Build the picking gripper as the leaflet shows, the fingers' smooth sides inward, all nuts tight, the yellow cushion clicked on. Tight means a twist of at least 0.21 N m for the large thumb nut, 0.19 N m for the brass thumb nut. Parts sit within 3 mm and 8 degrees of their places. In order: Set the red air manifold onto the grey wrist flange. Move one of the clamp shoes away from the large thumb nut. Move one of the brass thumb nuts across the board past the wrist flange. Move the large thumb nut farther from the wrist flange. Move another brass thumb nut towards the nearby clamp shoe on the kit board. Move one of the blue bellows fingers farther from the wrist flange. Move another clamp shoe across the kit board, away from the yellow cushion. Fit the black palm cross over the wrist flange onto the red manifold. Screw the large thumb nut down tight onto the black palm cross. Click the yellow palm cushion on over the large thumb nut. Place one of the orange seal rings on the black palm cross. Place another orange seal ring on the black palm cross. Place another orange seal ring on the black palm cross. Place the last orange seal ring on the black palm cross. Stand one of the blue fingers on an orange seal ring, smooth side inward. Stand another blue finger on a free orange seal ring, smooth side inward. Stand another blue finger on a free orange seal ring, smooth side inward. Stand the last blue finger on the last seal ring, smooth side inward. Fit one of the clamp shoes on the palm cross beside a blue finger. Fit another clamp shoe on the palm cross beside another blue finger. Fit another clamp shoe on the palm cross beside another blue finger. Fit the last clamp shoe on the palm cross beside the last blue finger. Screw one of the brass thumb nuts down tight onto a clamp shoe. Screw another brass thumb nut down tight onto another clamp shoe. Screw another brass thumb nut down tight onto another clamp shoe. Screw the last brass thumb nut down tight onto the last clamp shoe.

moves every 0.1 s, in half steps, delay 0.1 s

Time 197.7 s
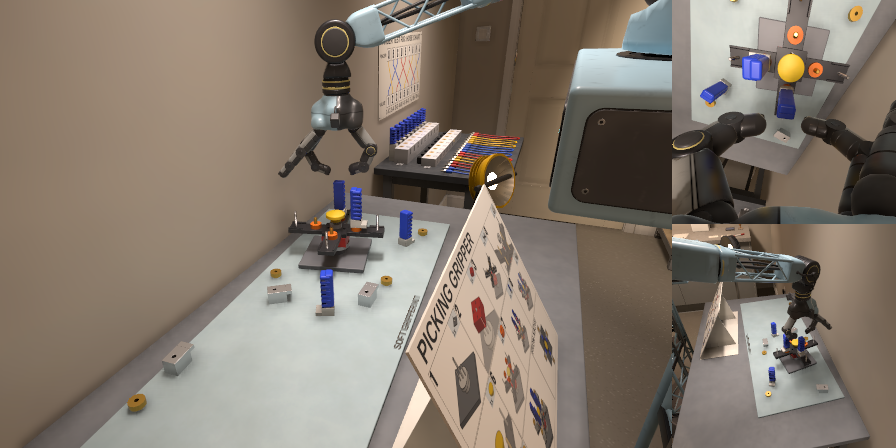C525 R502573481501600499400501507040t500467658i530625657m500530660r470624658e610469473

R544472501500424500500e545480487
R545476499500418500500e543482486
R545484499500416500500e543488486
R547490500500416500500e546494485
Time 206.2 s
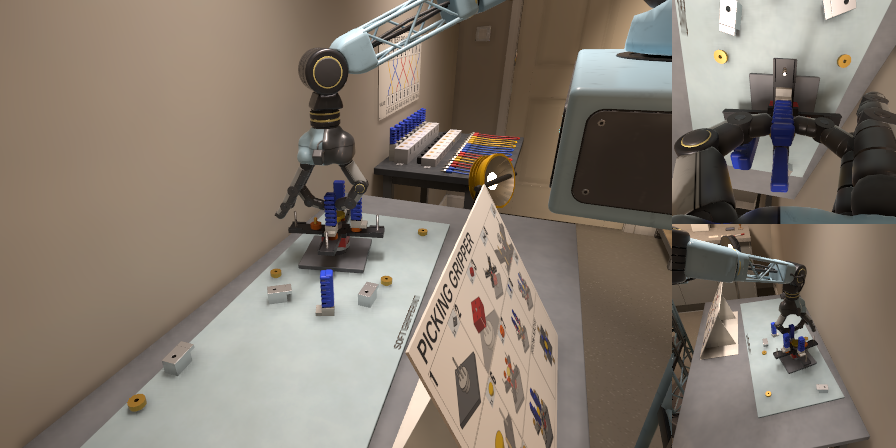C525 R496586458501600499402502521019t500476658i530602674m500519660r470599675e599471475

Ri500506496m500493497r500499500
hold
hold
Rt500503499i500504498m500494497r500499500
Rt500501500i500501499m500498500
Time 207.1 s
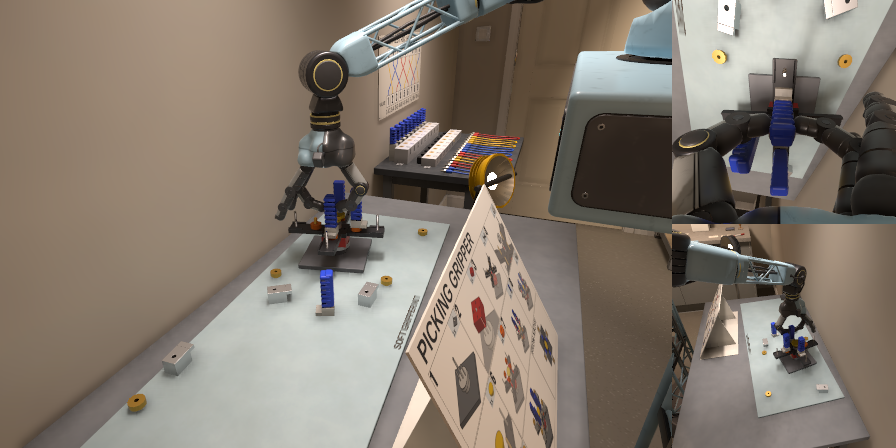C525 R496587458501600499402501521023t500474658i530603673m500520661r470599675e599472475

R500498500t500497500i500504498m500504500r500505498
R500494500t500493500i500509494m500509500r500512493
R500478500t500492500i500513491m500510499r500514491
R500462500t500495500i500507495m500506500r500512491e508476498
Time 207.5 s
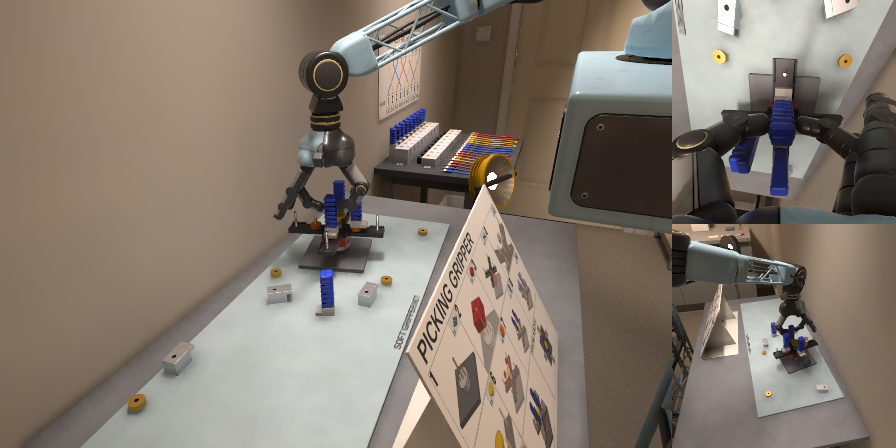C525 R496587458501600499402501521030t500471658i530608671m500525660r470604672e599472475

R500448500t500499500i500513490m500502500r500513490e509468496
R499448497500496500500r500511491e509470496
R499460483500480500500i500509492r500508493e502476497
R498476464500460500500r500505496e494484499
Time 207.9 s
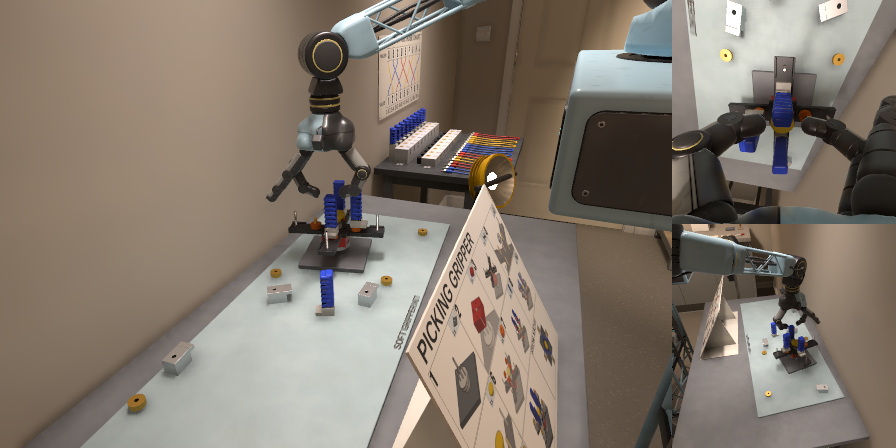C525 R496577458501600499402501520040t500467657i530619662m500530660r470620661e601466474

R497494442500434500500i500504496e481492500
R496506428500414500500e477498503
R497518419500404500500i500503497e466508503
R496526416500402500500e460512504
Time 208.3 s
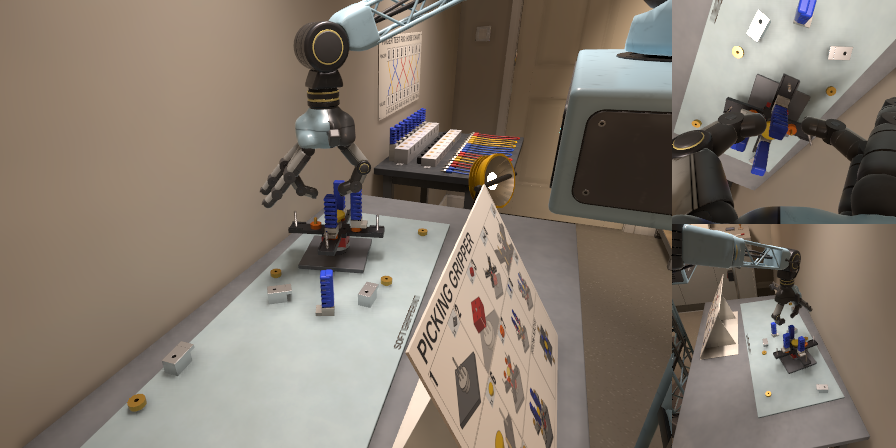C525 R495575447501600500403501477040t500467658i530621661m500530660r470625656e598464474

R496534416500402500500e453516505
R496540416500404500500i500503497e449516504
R495544418500404500500e449522504
R496546421500406500500i500503497e441522502
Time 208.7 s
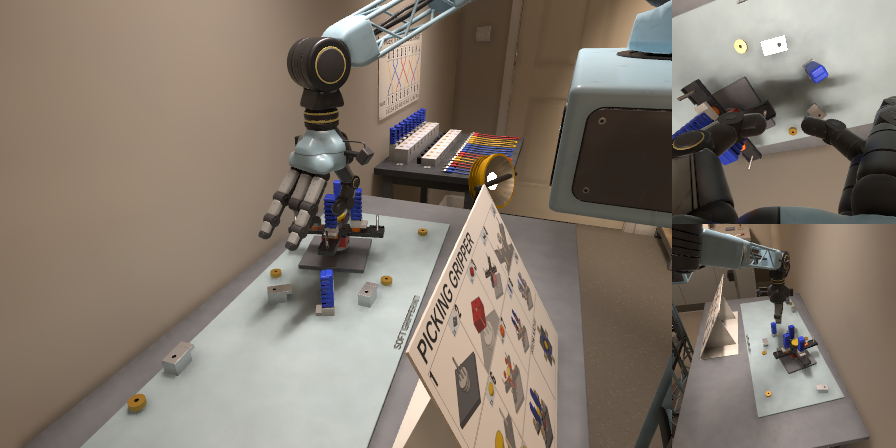C525 R494582430501600501440501420039t500467658i530619662m500530660r470625657e589467475

R498546433499422502500i500503497e449524500
R498546452499444502500i500503497e456520499
R502546473500470500500e474530501
R499540490500490500500i500505496
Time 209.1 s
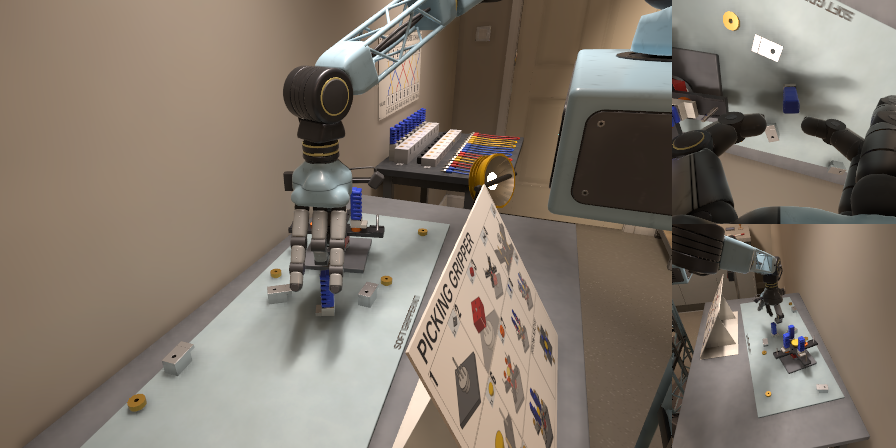C525 R494592417500600501492501400039t500467658i530616664m500530660r470625657e578471476

R499526497
R499508502i500506495
Ri500505496
R502500501i500504496
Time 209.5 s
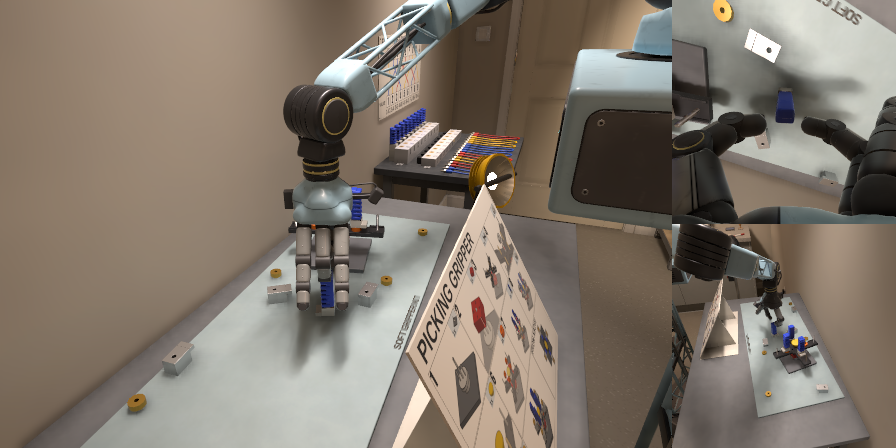C525 R494597416500600501497501400039t500468658i530620661m500530660r470625657e576475476

Ri500503497
hold
R500510500
R498530499499502502500
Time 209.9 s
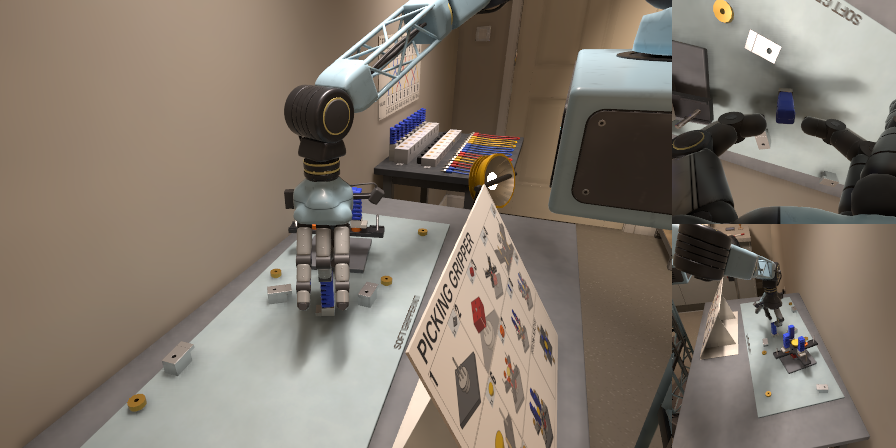C525 R494597416500600501497501400039t500468658i530624657m500530660r470625657e577475476

R499544497e495538501
R499548497497504501500
R501538498t500504500m500497500
R500520500t500505500m500495500
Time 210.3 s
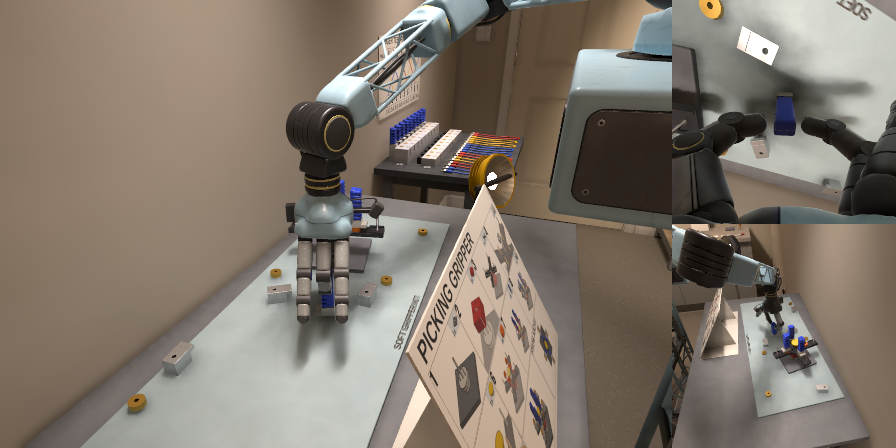C525 R494605415500600500495500400039t500468658i530624657m500530660r470625657e576481476

Rt500505500m500495500
Rm500495500
Rt500503500m500495500
Rm500495500
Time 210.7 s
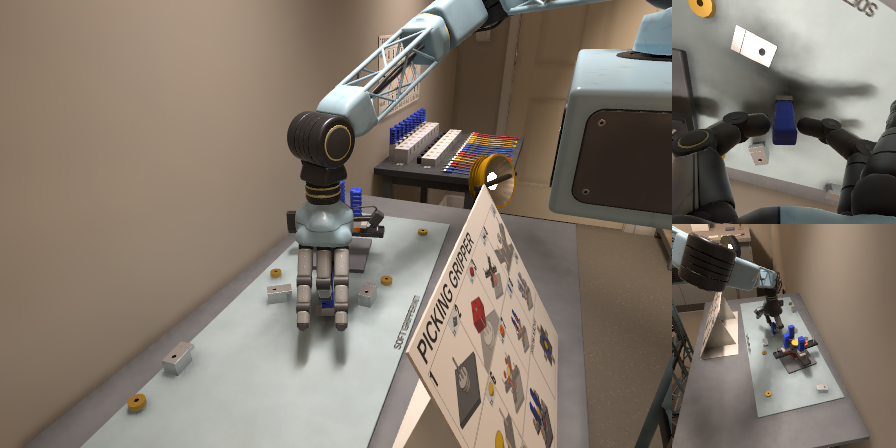C525 R494607415500600499495499400029t500472658i530624657m500525660r470625657e575483476

Rt500503500m500495500
Rt500503500m500495500
Rt500500499m500499499
Rt500501499i500496504m500496498r500495504
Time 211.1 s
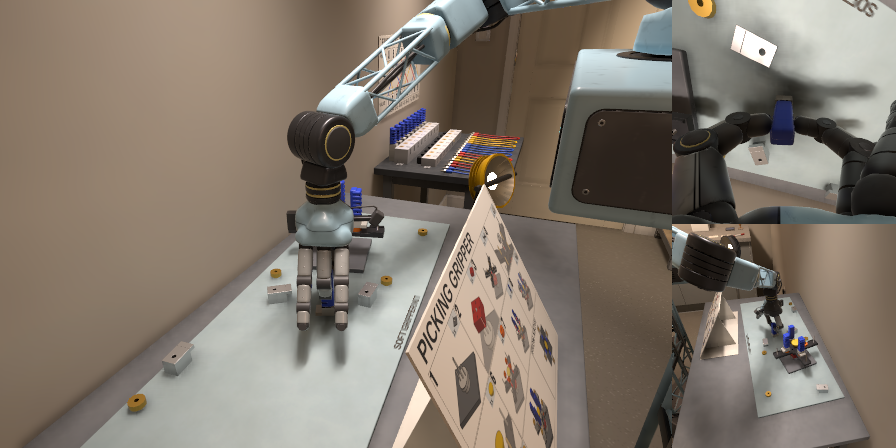C525 R494607415500600499495499400022t500475658i530624657m500520661r470625657e575483476

Rt500502498i500493506m500495497r500493506
Ri500493506r500493506
R498490499t500504499i500492506m500494498r500492506e501496503
R498470499i500492506r500492506e504484500
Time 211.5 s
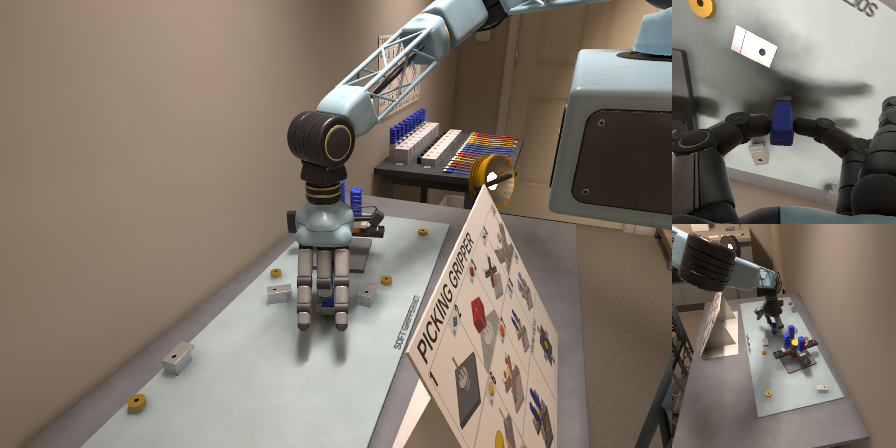C525 R494607415500600499495499400021t500475657i530618663m500519659r470618663e575483476

R500448500i500492506r500492506
R500432500t500504499i500492505r500492505e510452499
R498422511i500492505r500492505e517442499
R494412529500502500500i500494504m500494498r500492505e530436497
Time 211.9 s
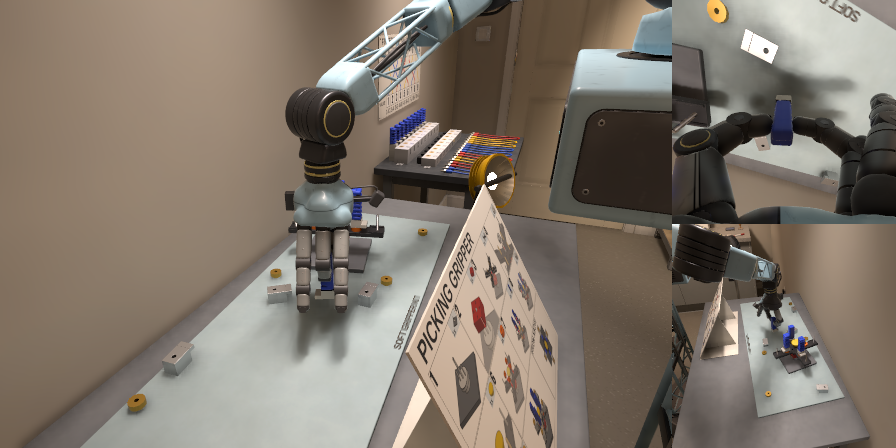C525 R494596415500600499495499400019t500476657i530608670m500518660r470608670e577476476

R491406555500506500500i500494504r500492505e536428494
R489408577500508500500e549432492
R484408593500508500500i500499500r500497501e550434490
R484416597498508499500e546448490
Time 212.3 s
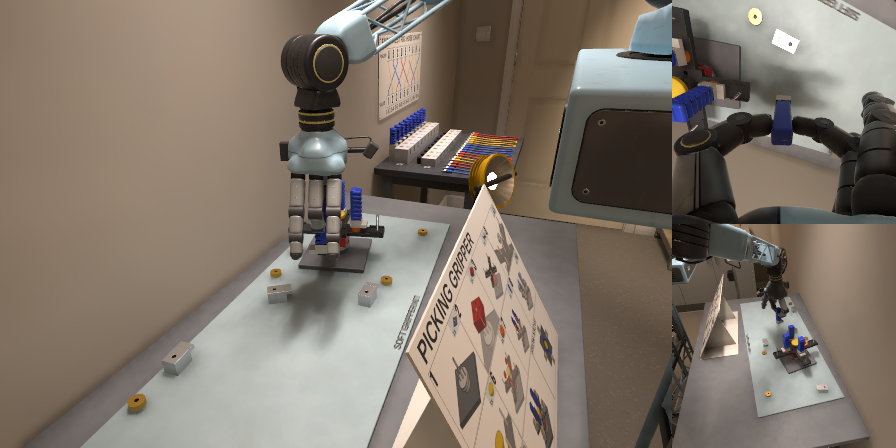C525 R492577428499600500491500400018t500476658i530601674m500518660r470599675e585462475

R484426597501508498500e537458492
R484440597501508498500i500497501r500497501e527468493
R484462597500508500500e519482495
R483482599500508500500t500504499i500496502r500496501e510500499
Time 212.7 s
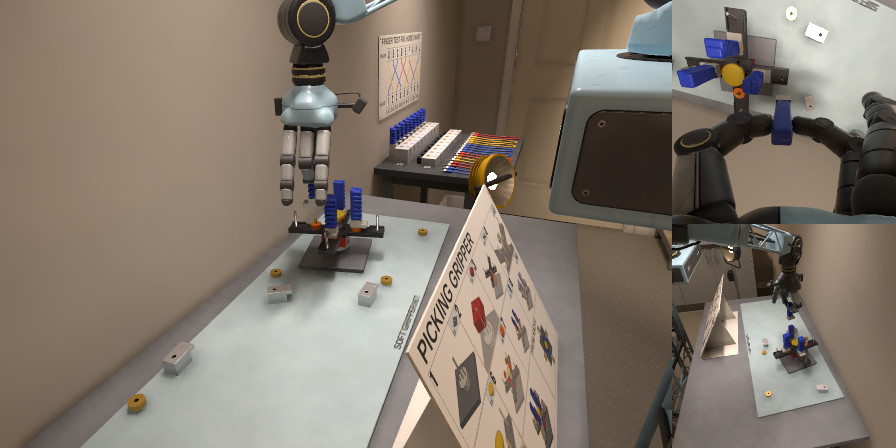C525 R488563447500600499485499401018t500476658i530600674m500518660r470597675e593453473

R487506588501508498500i500496502r500498501e502516504
R490528568503506499500
R493546543502504501500
R496556519e491534507
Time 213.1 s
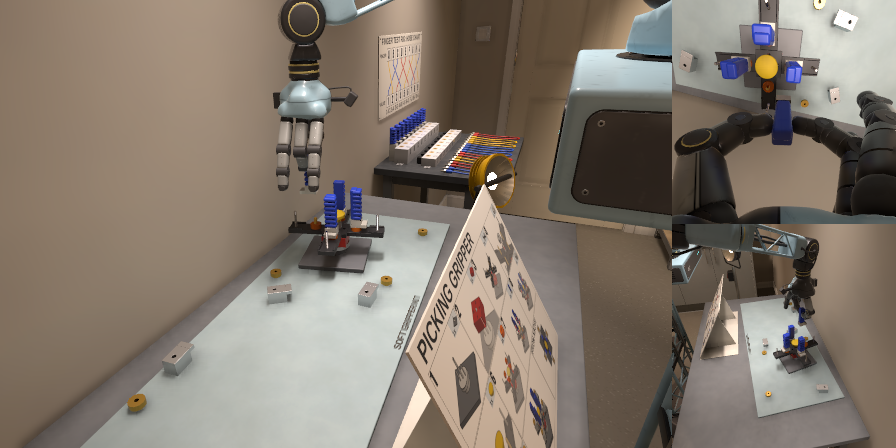C525 R486565464500600499481499402018t500477658i530596676m500518660r470595676e594455473

R500556504e491536507
R501554498e490532506
R499538497e495524504
Re495512501
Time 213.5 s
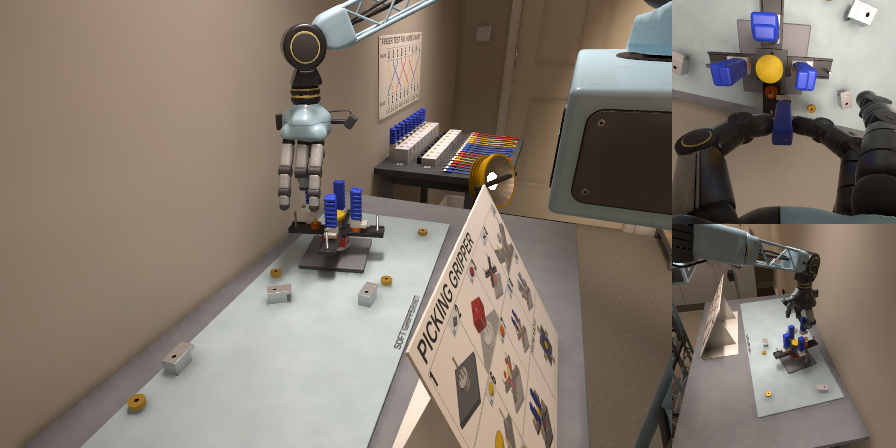C525 R486576465500600499480499402018t500477658i530596676m500518660r470595676e592462475

hold
R500498500
hold
R501502505
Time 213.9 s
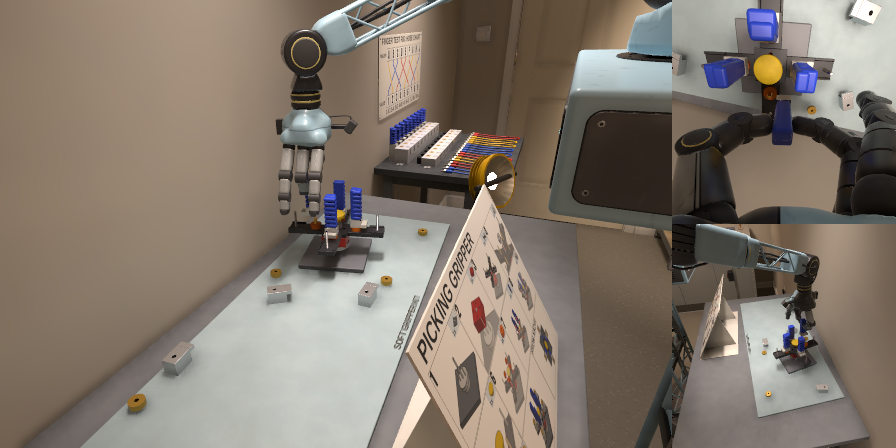C525 R486578465500600500480500402018t500477658i530596676m500518660r470595676e592464475

R504506516502500501500
R506510525
R506512529503502499500
R505512524503502499500
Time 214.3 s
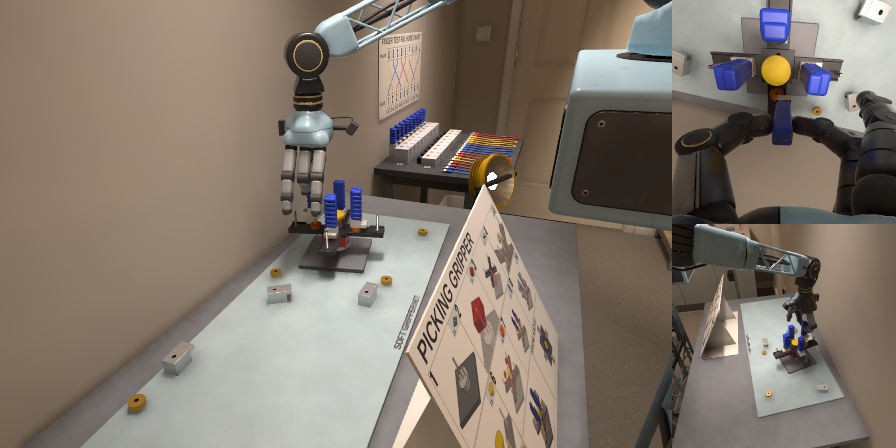C525 R487579469499600500480500402018t500477658i530596676m500518660r470595676e592464475

R503510511e502510501
R502508501
R500510500
R498512499
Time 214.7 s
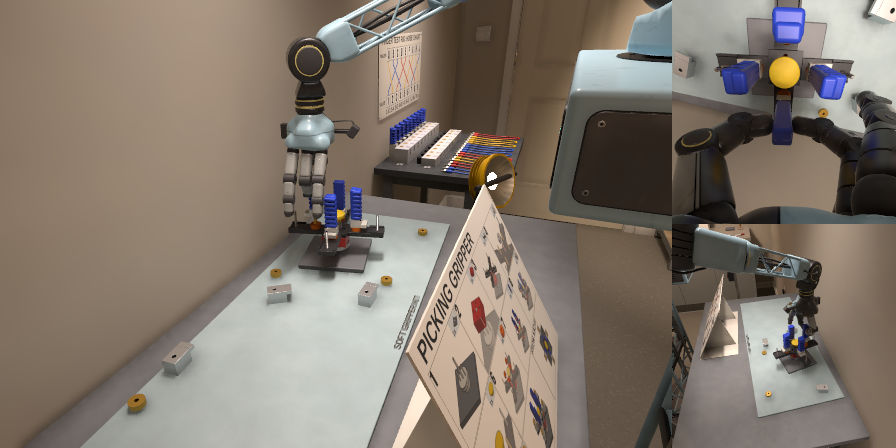C525 R487581471500600501480501402018t500477658i530596676m500518660r470595676e593466475

R498514499
R500510500
R500508500
R501512498
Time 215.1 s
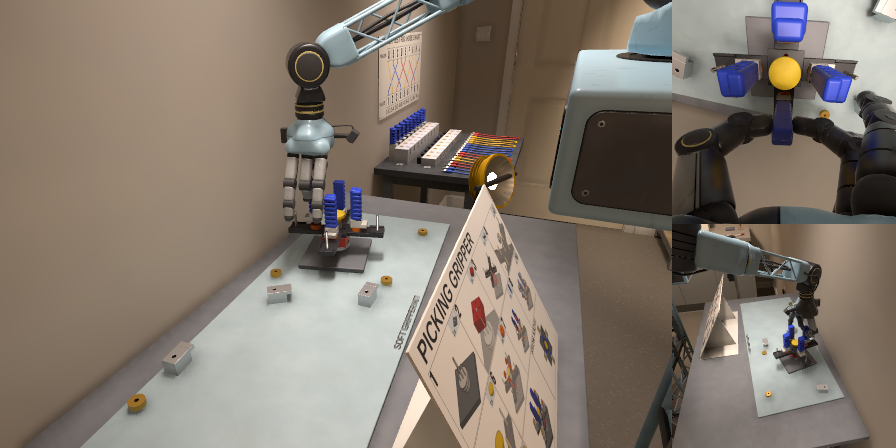C525 R487584471500600501480501402018t500477658i530596676m500518660r470595676e592467475

R501516498
R501514498
R500508500
hold
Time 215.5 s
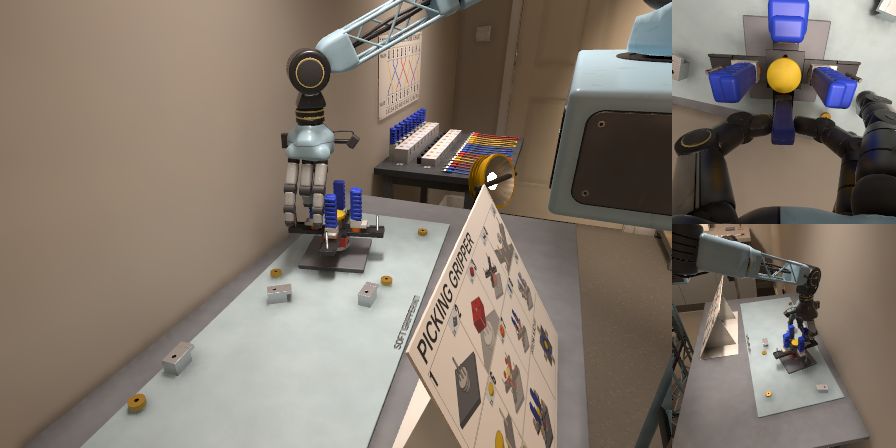C525 R487586471500600501480501402020t500476658i530596676m500520661r470595676e591468475

hold
Rt500502499m500496498
R502500501t500501500m500499500
Rt500499500m500500501e504506500
Rm500501500
Rt500499500
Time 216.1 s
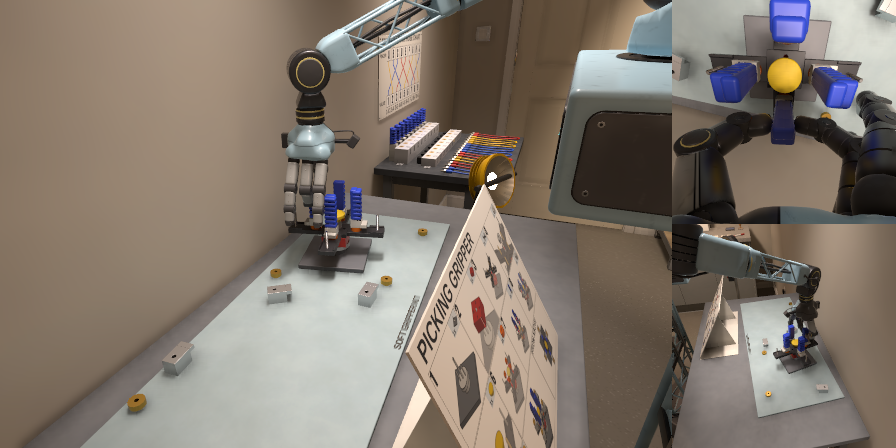C525 R487586471500600501480501402023t500475658i530596676m500521661r470595676e592468475

Rt500499500m500501500
Rt500495500i500502499m500505500r500502499
R500494500t500491500i500515492m500510499r500515492
R500480500i500521487r500517491
R500462500t500496500i500520487m500504499r500516490
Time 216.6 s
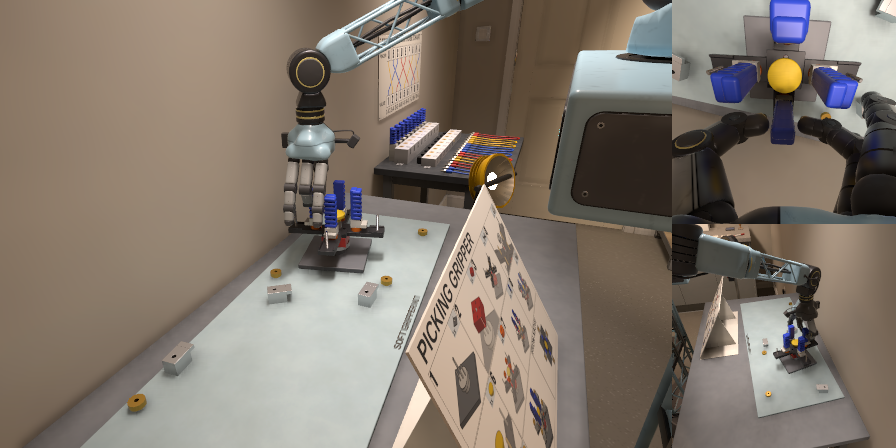C525 R487586471500600501480501402036t500469658i530605672m500528661r470603672e592469475

R499452497t500499500i500514490r500515489e509472496
R498450496t500497500i500510492m500499500r500514489e509474496
R492460486500494500500t500501500e499482497
R483474474500486500500t500502500e487486499
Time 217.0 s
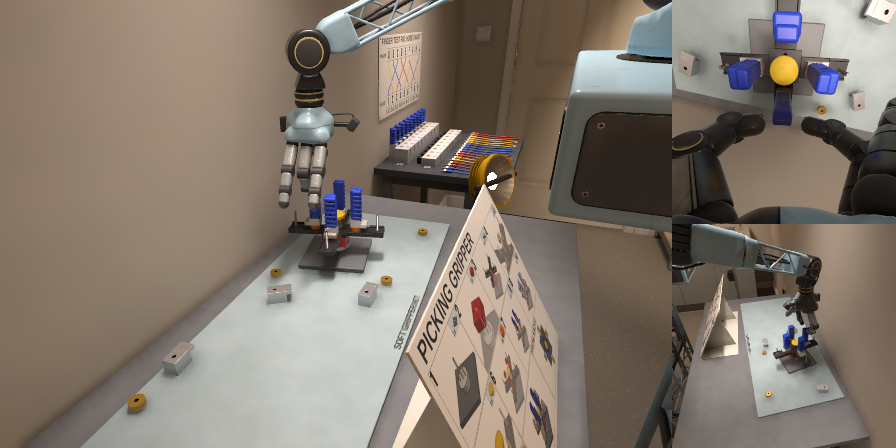C525 R487576470499600502480502402041t500466658i530623659m500530660r470622659e593463475

R470488449500476500500e465494500
R457498428498468499500e452500502
R446508407498460499500e432510501
R439516399500454500500e417518499
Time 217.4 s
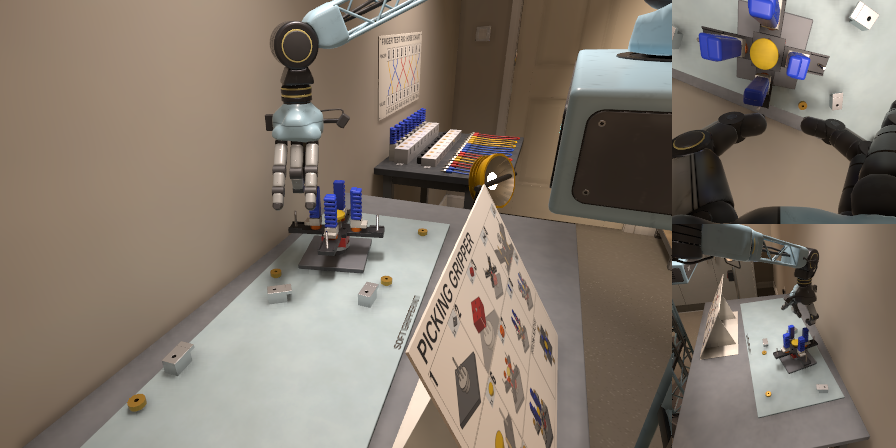C525 R480574459499600501498501400039t500468658i530625657m500530660r470624657e588461475

R436524392500452500500e409522497
R437530390500450500500e404530494
R437536390500450500500e399532489
R436540392500452500500e400532485
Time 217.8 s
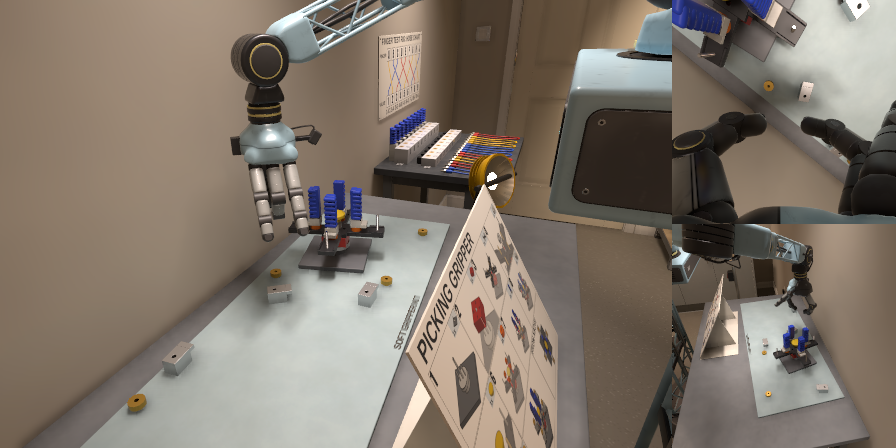C525 R467579437500600501533501406038t500468658i530625657m500530660r470624657e570466474

R436542392500452500500e394538479
R436542392500452500500e394540474
R436546392499452502500e394540467
R439552391497452501500e395542461
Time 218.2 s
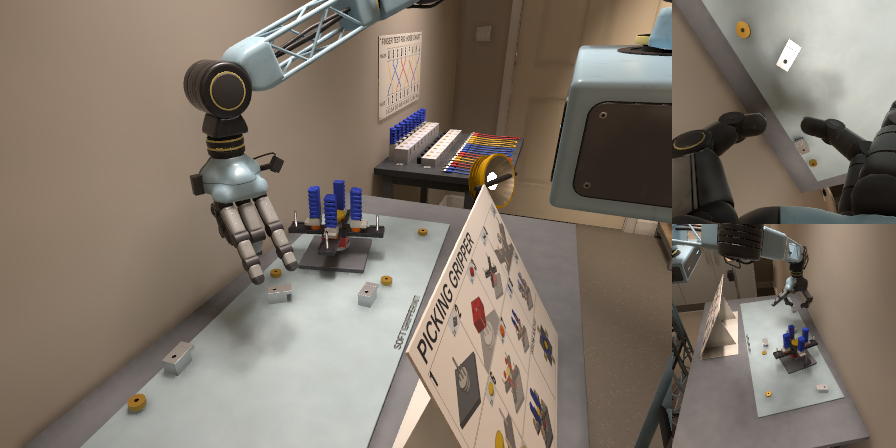C525 R454588415500600501563501422038t500468658i530625657m500530660r470625657e548473470

R437548390499450502500e396544456
R437544395500452500500e397538450
R445546402500456500500e408540447
R450546416499462502500e422536451
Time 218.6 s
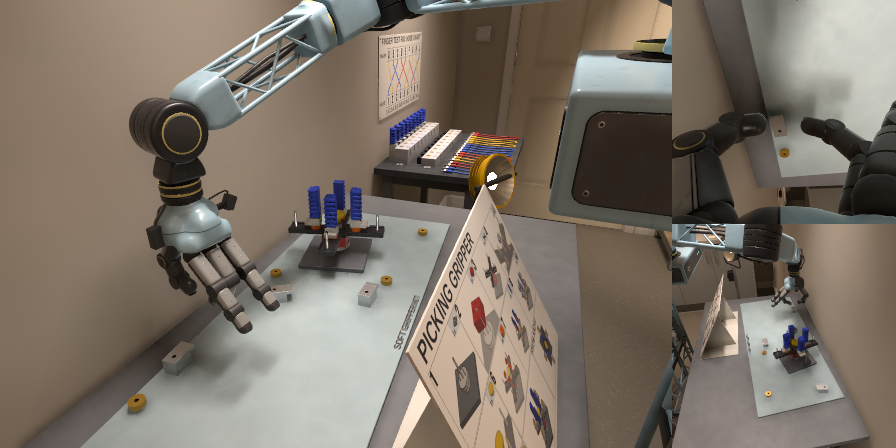C525 R441599393501600500586500448038t500468658i530625657m500530660r470625657e526481460

R458540442499472502500e444530462
R467542466499482502500e458536468
R478532487e480526483
R493528496e494516494
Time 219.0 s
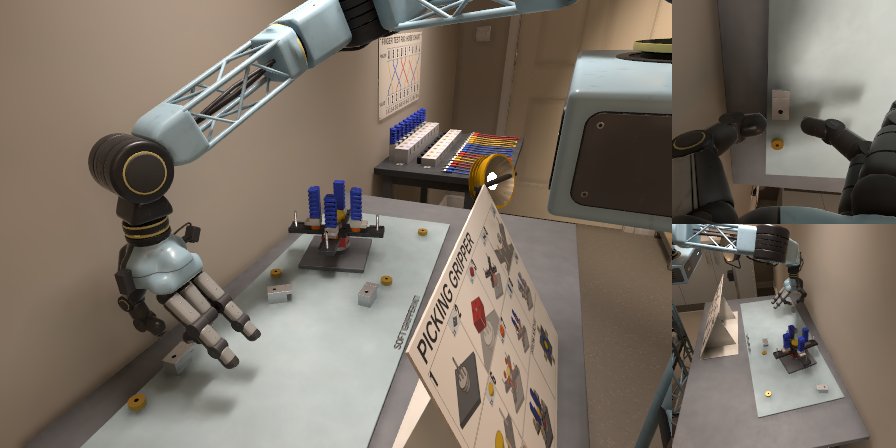C525 R433607383501600500594499465038t500468658i530625657m500530660r470625657e512489451

R500518500e502510501
Re502502501
hold
hold
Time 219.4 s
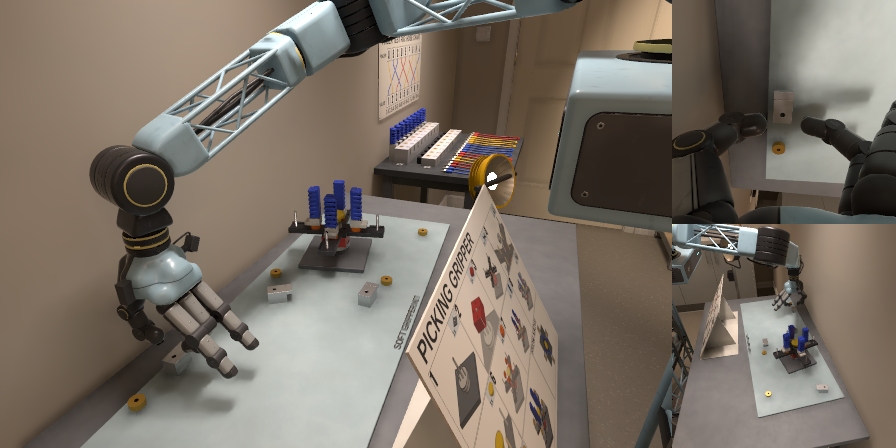C525 R432610382500600500594500465038t500468658i530625657m500530660r470625657e511491450

R500518500
R500536500502498501500e493526491
R500548500e495530492
R499542502t500502500m500498500e495528492
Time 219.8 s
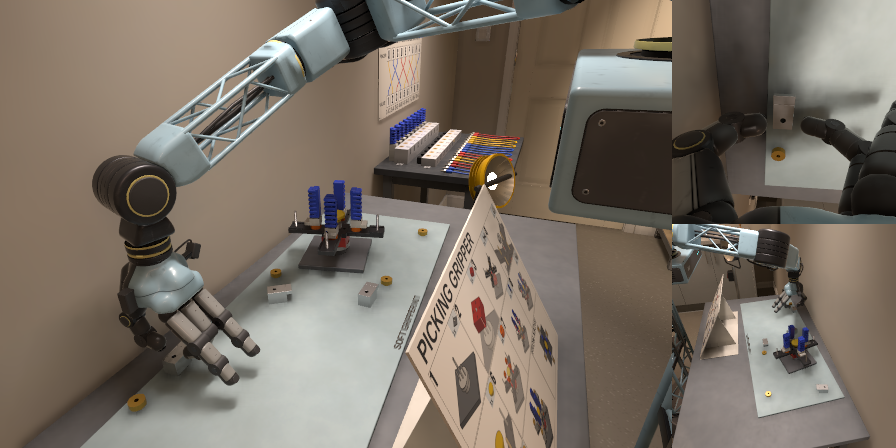C525 R432615382500600500594500466038t500468658i530625657m500530660r470625657e511493450

R499526502500500500500t500505500m500495500e498516496
R500510500e498510496
Rt500504500m500495500
Rt500503500m500495500
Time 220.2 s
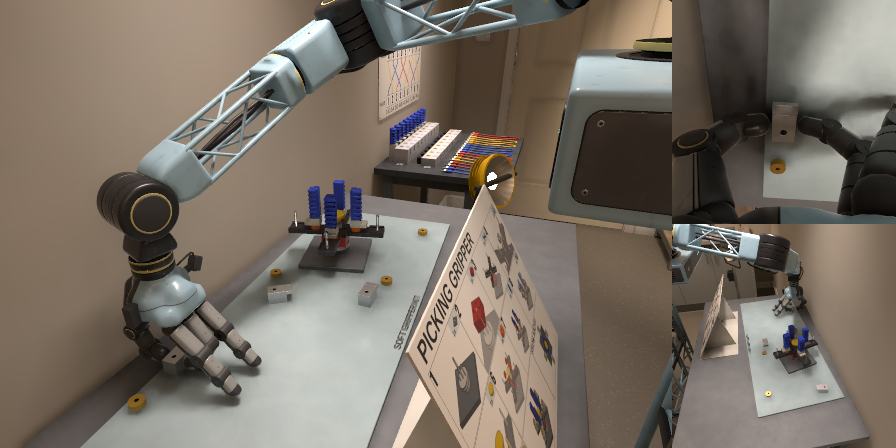C525 R432619383500600500594500466030t500472658i530625657m500525660r470625657e510497449

Rt500503500m500495500
Rt500503500m500495500
Rt500504500m500499500
Rt500500499m500498499
Rt500501498i500497502m500495497r500496504
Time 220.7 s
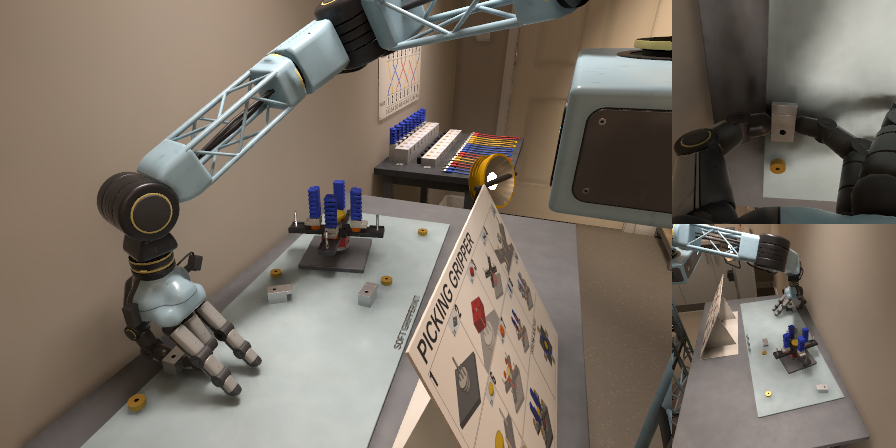C525 R432619383500600500594500466023t500475659i530625657m500521660r470625657e510497449

Rt500503497i500493506m500492496r500493506
Ri500493506r500493506
R500496500t500505498i500492506m500493497r500492506
R500478500i500492506r500492506
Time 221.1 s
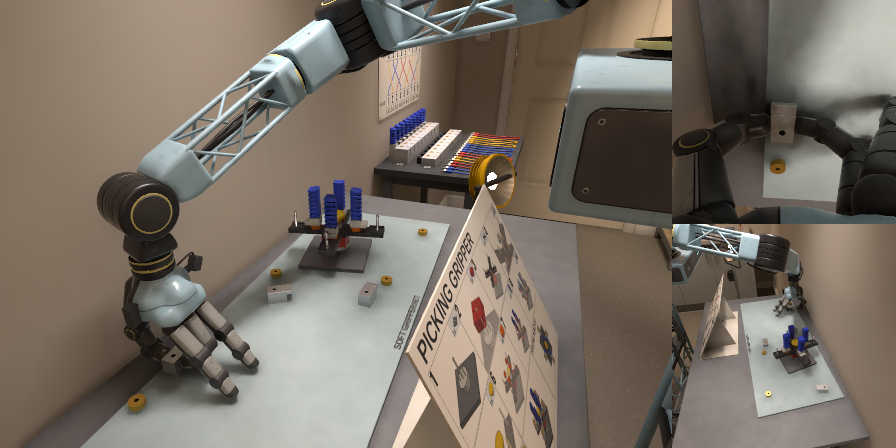C525 R432619383500600500594500466021t500475657i530618663m500520659r470618663e510497449

R502458501500502500500i500492506r500492506
R514446508500510500500i500492505m500492497r500492505e516468516
R528446519500520500500i500492505r500492505e534466529
R540444542500534500500e553466541
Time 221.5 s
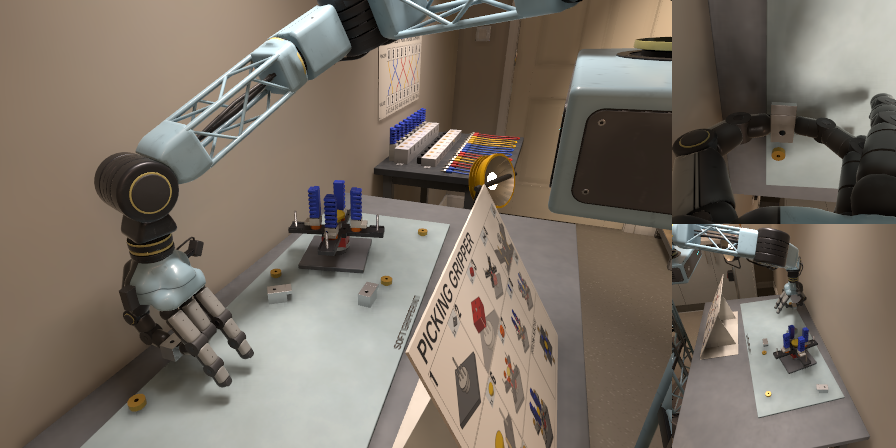C525 R434611384500600500592501462021t500475657i530608670m500520659r470608670e511492450

R545444562498548499500i500493504r500493504e567462547
R551444582499562497500e581464551
R557448592499572497500
R560446599498574499500e600464550
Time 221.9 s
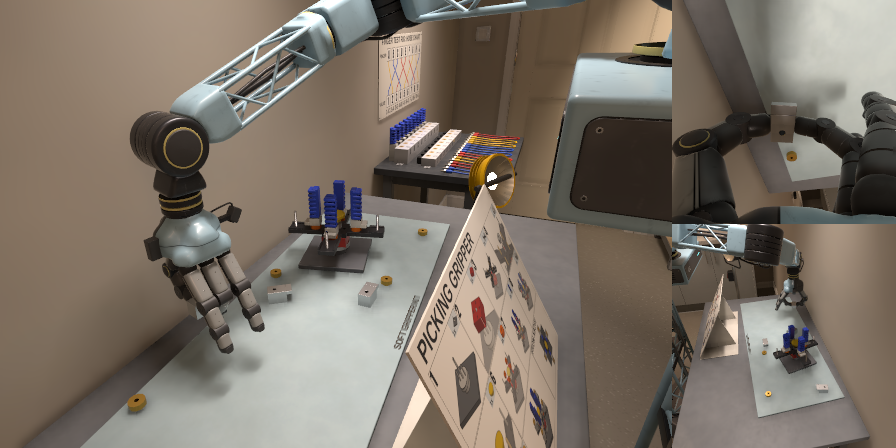C525 R443600397500600501572501431021t500475657i530601674m500519660r470601674e525485460

R564450596498574499500i500498501r500498501
R563448598501574498500e603466538
R559450596501576498500e602470533
R560452594499576497500e600470527
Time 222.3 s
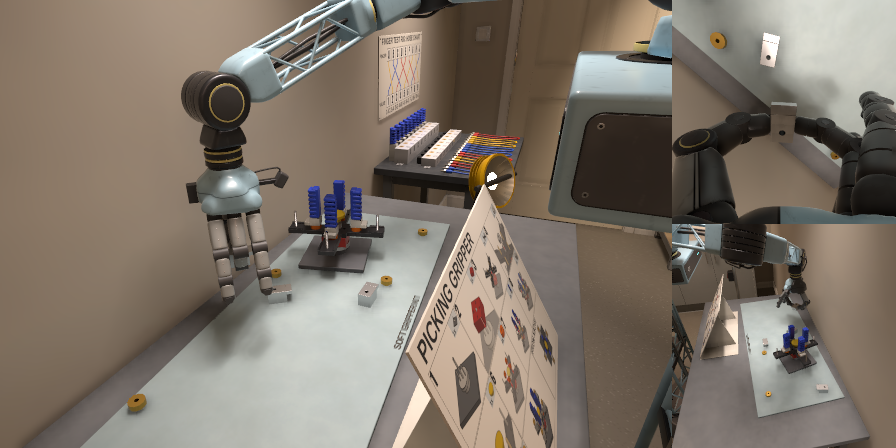C525 R456589417499600501527501404021t500475657i530599675m500519660r470599675e546477469

R560450599498574499500e597460521
R561458597498574499500e597468516
R561456597501574498500e592466510
R562460595501574498500e589470507
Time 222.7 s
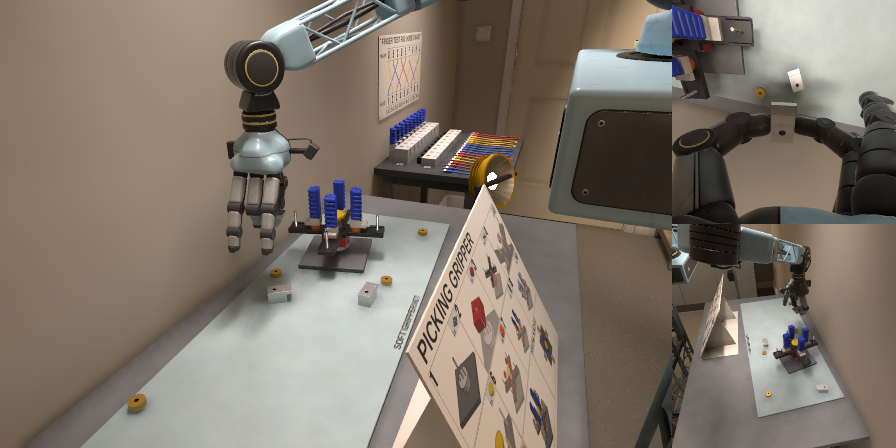C525 R469580437500600500473500404021t500475657i530599675m500519660r470599675e567470474

R559462596500574500500e585468502
R561466597498574499500e586476500
R561472597498574499500e581480497
R561476597501574498500e573480495
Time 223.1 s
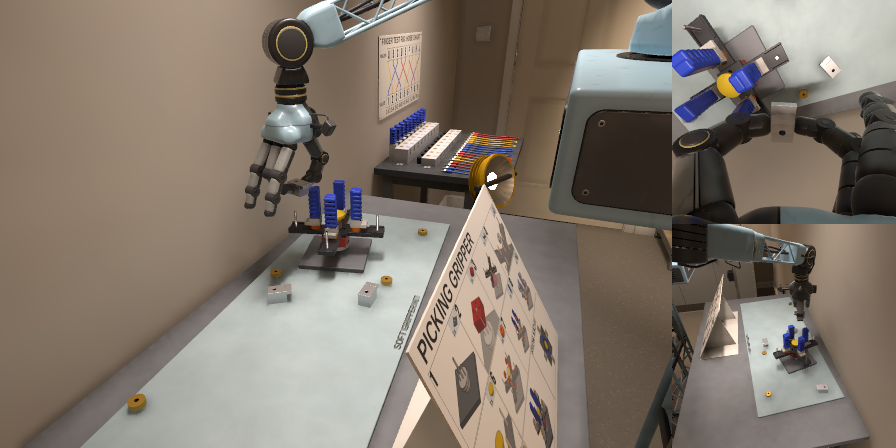C525 R481572456500600499428500431021t500475657i530599675m500519660r470599675e586464475

R561480597501574498500e565478492
R560486594500574500500e563482491
R560494594500574500500e556490492
R555502587501566498500e544498493
